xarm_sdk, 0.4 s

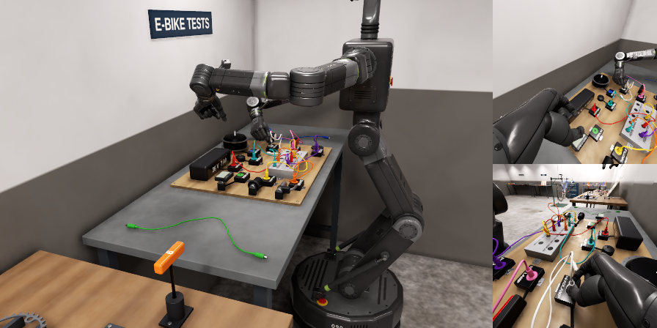R 415 -110 877, -58 3 -82, 1 100 3, 0, tips 17 37 124, 16 58 126, 7 45 62, -10 43 56, -22 42 51. L 435 397 1114, -29 -50 -82, -86 51 0, 11, tips 15 -29 125, 15 -66 126, 6 -43 74, -10 -40 66, -22 -39 59. Base. Camera -114 1562 1421, 34 -87 -35, -93 -36 -2
right.set_servo_cartesian([415.0, -110.5, 876.9, 178.1, -35.3, -179.6])
right.set_gripper_position(0)
right.move_thumb(17.2, 37.2, 123.9)
right.move_index(15.9, 58.2, 125.6)
right.move_middle(6.8, 45.2, 62.2)
right.move_ring(-10.0, 42.9, 55.7)
right.move_little(-21.8, 42.0, 50.8)
left.set_servo_cartesian([434.8, 397.4, 1113.7, 179.9, -35.2, -120.4])
left.set_gripper_position(96)
left.move_thumb(15.2, -28.7, 124.6)
left.move_index(15.3, -65.8, 125.6)
left.move_middle(6.5, -43.3, 73.9)
left.move_ring(-9.7, -40.0, 66.1)
left.move_little(-21.5, -38.8, 59.5)
base.move(0.0, 0.0, 0.0)

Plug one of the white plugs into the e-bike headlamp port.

right.set_servo_cartesian([412.9, -110.9, 881.1, 178.7, -35.3, -180.0])
right.move_thumb(19.0, 65.7, 110.9)
right.move_index(21.9, 28.1, 110.6)
right.move_middle(6.8, 45.3, 62.2)
right.move_ring(-10.0, 43.1, 55.3)
right.move_little(-21.2, 41.3, 51.6)
left.set_servo_cartesian([436.2, 397.2, 1113.5, 179.8, -35.2, -120.3])
left.set_gripper_position(97)
left.move_thumb(15.1, -27.9, 124.6)
left.move_index(15.3, -65.4, 125.5)
left.move_middle(6.4, -43.2, 74.0)
left.move_ring(-9.7, -40.0, 66.2)
left.move_little(-21.3, -38.8, 59.5)
base.move(-0.1, 0.2, 0.0)
